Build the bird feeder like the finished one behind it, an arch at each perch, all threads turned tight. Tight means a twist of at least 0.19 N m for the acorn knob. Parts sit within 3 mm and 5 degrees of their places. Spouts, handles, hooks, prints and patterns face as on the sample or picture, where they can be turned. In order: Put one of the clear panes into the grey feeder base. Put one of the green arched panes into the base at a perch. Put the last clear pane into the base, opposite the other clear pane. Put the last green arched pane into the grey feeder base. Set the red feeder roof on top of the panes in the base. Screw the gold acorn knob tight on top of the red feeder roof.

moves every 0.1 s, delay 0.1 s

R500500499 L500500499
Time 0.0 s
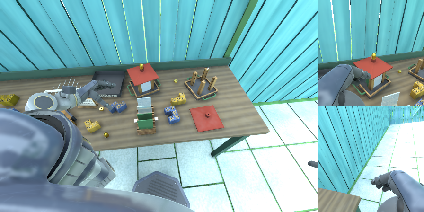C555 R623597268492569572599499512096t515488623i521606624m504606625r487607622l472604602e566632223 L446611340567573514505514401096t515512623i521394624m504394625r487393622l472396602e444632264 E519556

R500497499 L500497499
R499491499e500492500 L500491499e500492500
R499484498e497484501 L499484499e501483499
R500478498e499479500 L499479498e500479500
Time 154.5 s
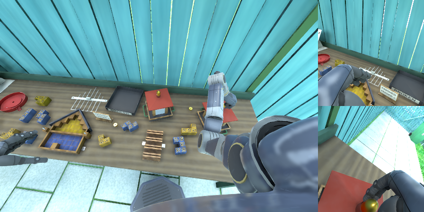C554 R599659364501600500599499484014t510532624i524559626m507563625r490541556l478541551e552625293 L393612287546573551562514423096t515512623i521394624m504394625r487393622l472396602e437633225 E482554

R500499497500504500500
hold
hold
R501499497499501501500t514530487i496484493
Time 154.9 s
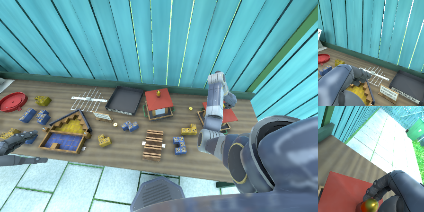C554 R599659363501600501598499480013t510532624i524559626m504562625r490543556l478542551e552625293 L393612287546573551562514423096t515512623i521394624m504394625r487393622l472396602e437633224 E482554

hold
hold
R500499498500500500500
hold
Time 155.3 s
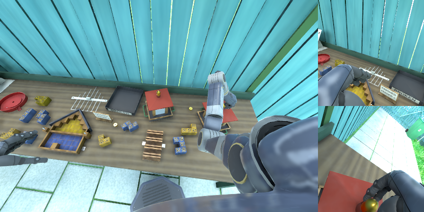C554 R599659363500600500598500480013t512532624i524560626m504562625r490543556l478542551e552624294 L393612287546573551562514423096t515512623i521394624m504394625r487393622l472396602e437633224 E482554

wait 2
Rt510523492i497487495m501489495
Rt504508498i499496499m501496499
Rt500499500i500501500m500501500
Rt500498500i500502500m499502500
Rt500497500i500503500m499503500
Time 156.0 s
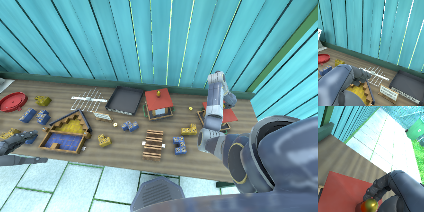C554 R599659364501600500598499480017t512530624i525561626m504563625r490543556l478542551e552624294 L393612287546573551562514423096t515512623i521394624m504394625r487393622l472396602e437633225 E482554

Rt500497500i499504500m499504500
Rt501493500i500509499m501506500r500498504l500499504
Rt502495500i499508499m502504500l500499503
Rt502497500i500504499r500498507l501498506
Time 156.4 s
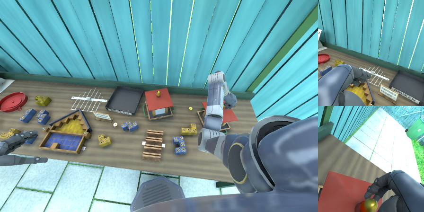C554 R599659364500600500598500480028t512525624i524568625m504568625r490542558l478541552e552624295 L393612287546573551562514423096t515512623i521394624m504394625r487393622l472396602e437633225 E482554

Rt502500500r500500504l500500503
Ri500499500m501501500r500500504l500500503
Rr500500502l500500502
Rr500500502
Rr500500502
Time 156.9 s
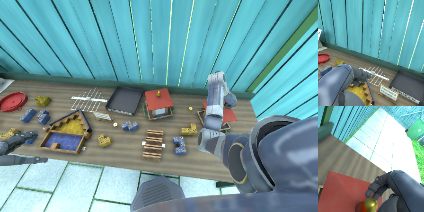C554 R599659364500600500598500480031t515524624i524570625m506570625r490541564l478540558e552624295 L393612287546573551562514423096t515512623i521394624m504394625r487393622l472396602e437633225 E482554

Rl501500501
Rr500499501
R500500499500498500500r500499501
R501500498500494500500l500499501
R501499498500481501500
R501499498500468501500
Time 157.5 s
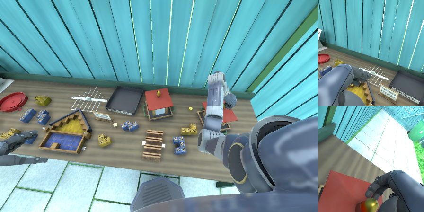C554 R599659364500600500599500484031t515524624i524570625m506570625r490540566l479540559e552625293 L393612287546573551562514423096t515512623i521394624m504394625r487393622l472396602e437633225 E482554

R500499498501463500500
R500499498501464499500
R500499499500477499500
hold
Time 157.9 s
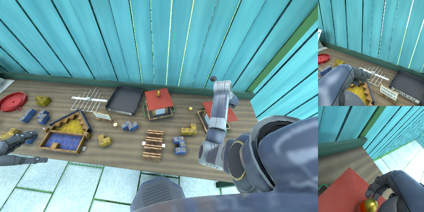C554 R599659363500600500594500535031t515524624i524570625m506570625r490540566l478539560e552630282 L393612287546573551562514423096t515512623i521394624m504394625r487393622l472396602e437633225 E482554

hold
hold
Rt500504500i500497500m500496500
Rt500505500m500495500
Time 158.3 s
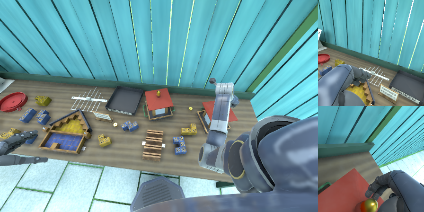C554 R599659364500600500591500541031t515524624i524570625m506570625r490540566l478539560e552630280 L393612287546573551562514423096t515512623i521394624m504394625r487393622l472396602e437633225 E482554

Ri500496500
Rt500504500i500496500m500495500
Rt500504500m500495500
Rt500501500i500496500m500495500
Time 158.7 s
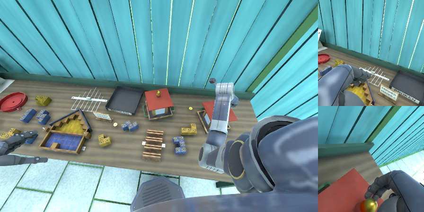C554 R599659364500600500591500541022t515528624i524566625m506565625r490540566l478539560e552630281 L393612287546573551562514423096t515512623i521394624m504394625r487393622l472396602e437633225 E482554

Rt500499500i500496500m500499500
Ri500498501
Rt501513497i499497499m500494498r500500499l501500499
Rt503524492i498492497m499489495r500500497l501500497
R500500499500501500500
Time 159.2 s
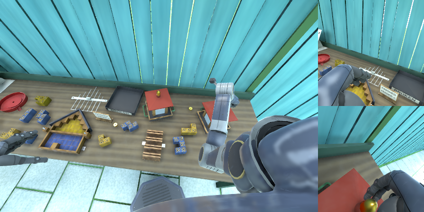C554 R599659364500600500591500541017t515530624i524563625m506561625r490540566l479539559e552630280 L393612287546573551562514423096t515512623i521394624m504394625r487393622l472396602e437633225 E482554

R500499499501507500500t503522493i499490497m499489496r500500497l501500497
R501499499501513500500r500500497l501501497
R501499499500515500500t503524491i498489496m500488495r500500497
R500499499500515500500t505527490i498488496m500487494r500500497l500500498
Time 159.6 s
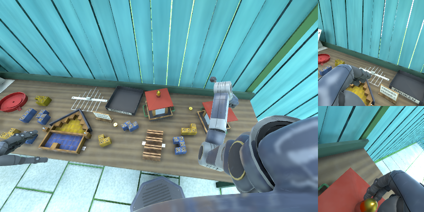C554 R599659364500600500596499529015t513531624i524562625m505561625r490540562l479539555e552630282 L393612287546573551562514423096t515512623i521394624m504394625r487393622l472396602e437633225 E482554

R501499499500515501500t507530488i497487495m500485493r500500497l500500498
R501499499500513501500m500484492l500500498
R500499499500512500500r500501498l500501498
R500499498500511500500t510530487r500501498
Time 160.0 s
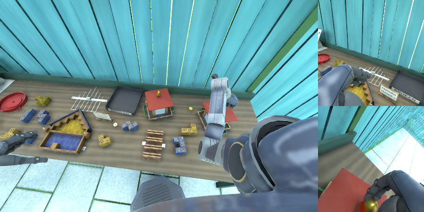C554 R600659363500600500600500509015t510531624i523561625m507561625r490540559l479540553e552628287 L393612287546573551562514423096t515512623i521394624m504394625r487393622l472396602e437633225 E482554

R500499498500510500500
R500499499499509500500t512530488i498489496m497483492r500501499l500501499
R500499499500507500500
R500499498500505501500t515530488r499501499
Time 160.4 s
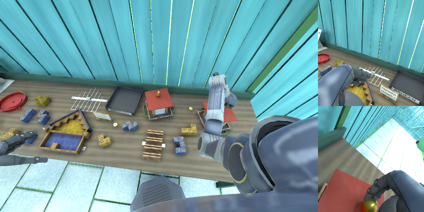C554 R600659363501600500600499495015t508532623i523560624m507562626r490541557l479541551e552626290 L393612287546573551562514423096t515512623i521394624m504394625r487393622l472396602e437633225 E482554

R500499498500504501500
R501499499500504500500
Rt514530487i497486495m500486493r500502499l500501500
hold
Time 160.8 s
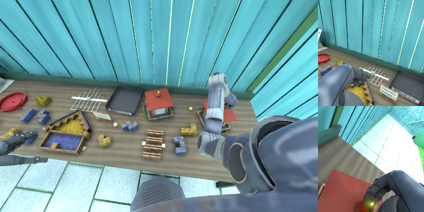C554 R599659363500600500599500490013t510532624i524562625m505559625r490541556l478541551e552626292 L393612287546573551562514423096t515512623i521394624m504394625r487393622l472396602e437633225 E482554

hold
Rt512523492i498489496m500490495
R501499500t504508498i499496499m500497498
Rt500499500i500501500m500501500r500499500
Rt500498500i500502500m500502500
Rt501497500i500503500m500503500
Rt501497500i500504500m500504500
Rt504493500i499507500m501509500r500499504l500499501
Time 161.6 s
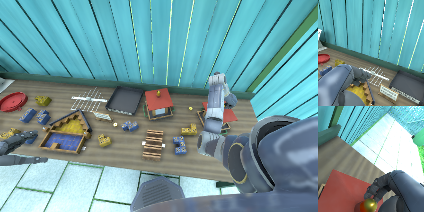C554 R600659363500600500599500489019t509529624i525564625m505561625r490542556l478542551e552626292 L393612287546573551562514423096t515512623i521394624m504394625r487393622l472396602e437633225 E482554

Rt505494500i499504500r500499503l501497504
Rt504497500m501505500r500499507l501498506
Rr500499505l500499504
Rt501501500r500500504l500500502
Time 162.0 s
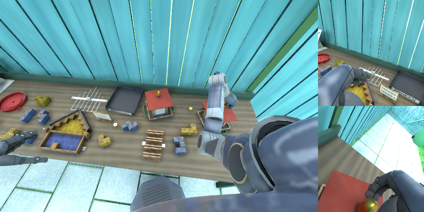C554 R600659363500600500599500489032t513523624i524569625m506570625r490541560l479540554e552625292 L393612287546573551562514423096t515512623i521394624m504394625r487393622l472396602e437633225 E482554

Rr500500502l500500502
Rr500500502
Rr500500502
Rl500500501
R500499499t501495500i500506500m501505500r500500501
R500493499t501493500i500507500m501507500l501500501
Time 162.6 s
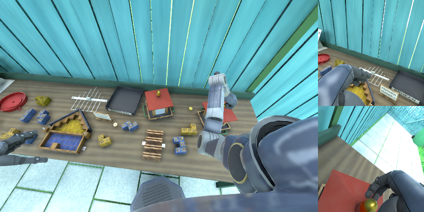C554 R600659363500600500599500489031t514524624i524569625m506570625r490541565l478540558e552626292 L393612287546573551562514423096t515512623i521394624m504394625r487393622l472396602e437633225 E482554

R500485499500499500500
R499472497500496500500i500503500m500503500
R498463493500493500500l500499501
R492466482500490500500
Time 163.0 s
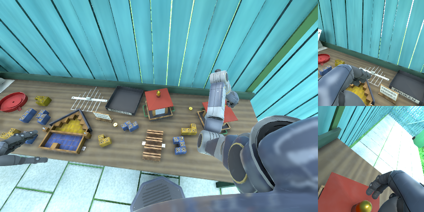C554 R599652363500600500600500492044t515517624i524576625m507577625r490541566l479540559e552625293 L393612287546573551562514423096t515512623i521394624m504394625r487393622l472396602e437633225 E482554

R485475470500488500500
R481485463500489500500
R482493462500490500500
R486498471500493501500
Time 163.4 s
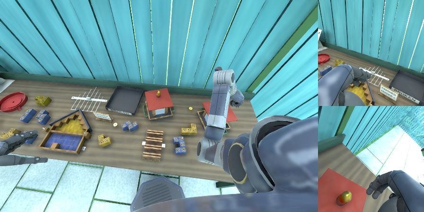C554 R594640352500600500600500508045t515517624i524577625m506577625r490541566l479539560e550629284 L393612287546573551562514423096t515512623i521394624m504394625r487393622l472396602e437633225 E482554

R491499483499496501500
R496500492
hold
R501500499500500500500
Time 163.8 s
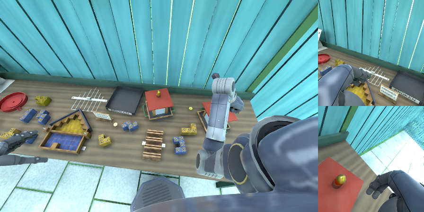C554 R589640344500600500599500515045t515517624i524577625m506577625r490541566l479539560e548632276 L393612287546573551562514423096t515512623i521394624m504394625r487393622l472396602e437633225 E482554

hold
hold
hold
hold
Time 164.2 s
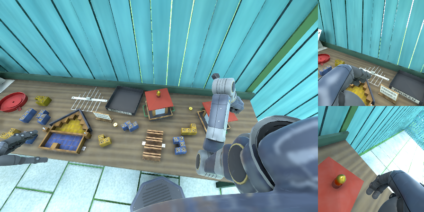C554 R589640343500600500599500516045t515517624i524577625m506577625r490541566l479539560e548632275 L393612287546573551562514423096t515512623i521394624m504394625r487393622l472396602e437633225 E482554

hold
hold
hold
hold
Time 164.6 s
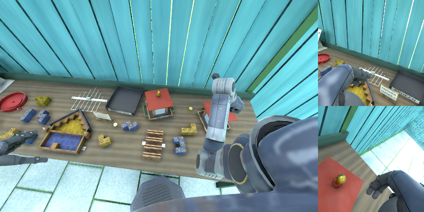C554 R589640343500600500599500515045t515517624i524577625m506577625r490541566l479539560e548632275 L393612287546573551562514423096t515512623i521394624m504394625r487393622l472396602e437633225 E482554

hold
hold
hold
hold
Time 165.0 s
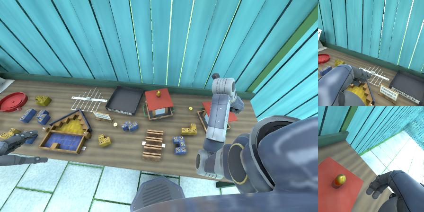C554 R589640343500600500599500515045t515517624i524577625m506577625r490541566l479539560e548632275 L393612287546573551562514423096t515512623i521394624m504394625r487393622l472396602e437633225 E482554

done
